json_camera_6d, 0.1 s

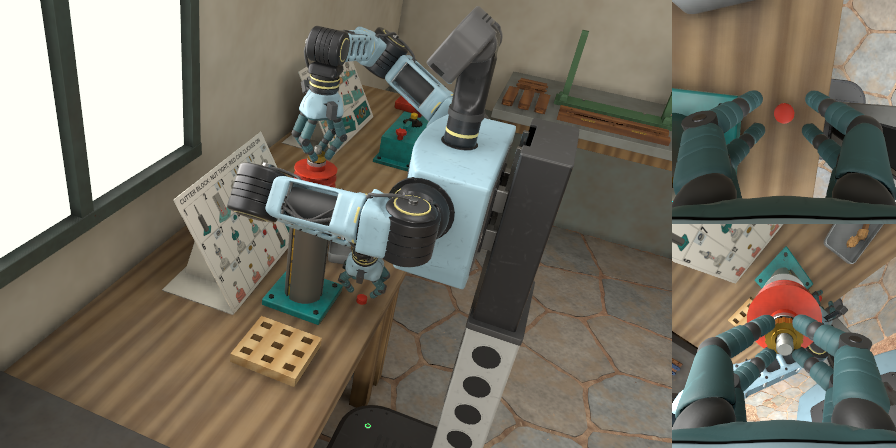R -39 -153 1283, -11 84 53, 89 -16 43, 15, tips 19 -16 130, 19 16 131, -19 16 130, -19 -16 131. L 68 147 1478, 2 56 83, 96 23 -18, 39, tips 19 27 131, 19 -27 131, -19 -28 131, -19 27 131. Base. Camera 954, 11 -84 -53
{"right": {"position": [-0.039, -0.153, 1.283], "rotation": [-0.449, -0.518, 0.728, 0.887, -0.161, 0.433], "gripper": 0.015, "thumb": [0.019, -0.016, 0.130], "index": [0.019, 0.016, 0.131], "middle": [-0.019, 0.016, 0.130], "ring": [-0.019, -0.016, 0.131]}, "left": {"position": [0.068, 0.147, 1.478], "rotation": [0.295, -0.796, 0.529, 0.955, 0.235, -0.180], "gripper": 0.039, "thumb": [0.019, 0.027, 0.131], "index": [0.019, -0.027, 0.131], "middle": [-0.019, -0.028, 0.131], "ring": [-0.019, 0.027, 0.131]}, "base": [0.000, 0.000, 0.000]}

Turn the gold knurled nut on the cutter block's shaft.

{"right": {"position": [-0.039, -0.154, 1.283], "rotation": [0.149, -0.515, 0.844, 0.983, 0.169, -0.071], "gripper": 0.000, "thumb": [0.019, -0.004, 0.125], "index": [0.019, -0.004, 0.121], "middle": [-0.019, -0.003, 0.121], "ring": [-0.019, 0.004, 0.121]}, "left": {"position": [0.068, 0.146, 1.478], "rotation": [0.295, -0.796, 0.529, 0.955, 0.235, -0.179], "gripper": 0.039, "thumb": [0.019, 0.028, 0.131], "index": [0.019, -0.027, 0.131], "middle": [-0.019, -0.028, 0.131], "ring": [-0.019, 0.028, 0.131]}, "base": [0.000, 0.000, 0.000]}
